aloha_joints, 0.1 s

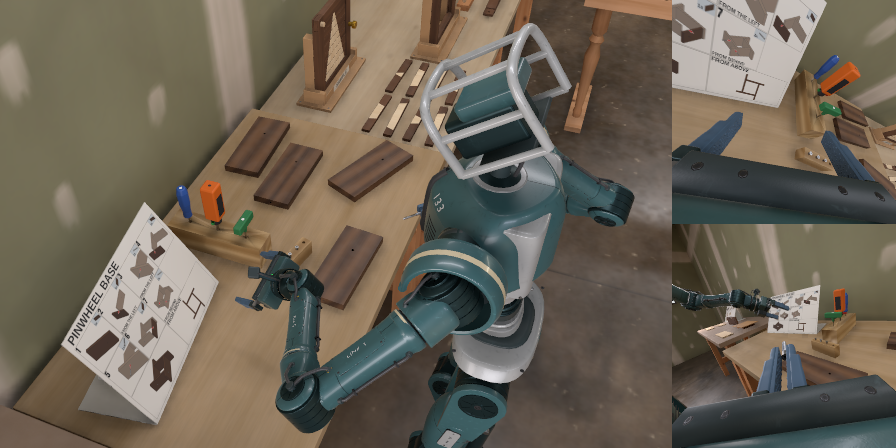R joints -59 11 27 126 -50 62 -109, 217 -236 997, 70 71 0, 71 -70 0, 8. L joints 54 46 -84 115 5 -50 -83, 522 100 981, 79 -32 -53, -12 -92 38, 110. Torso joints 495. Base. Camera -71 1027 2240, 27 -65 -71, -93 -37 -2
[0.951, 0.803, -1.459, 2.005, 0.094, -0.879, -1.442, 1.00, -1.027, 0.197, 0.479, 2.190, -0.879, 1.082, -1.903, 0.08, 0.495, 0.000, 0.000, 0.000]

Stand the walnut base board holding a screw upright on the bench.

[0.987, 0.788, -1.527, 1.987, 0.197, -0.970, -1.547, 1.00, -1.028, 0.197, 0.479, 2.191, -0.880, 1.082, -1.901, 0.00, 0.495, 0.000, 0.000, 0.000]
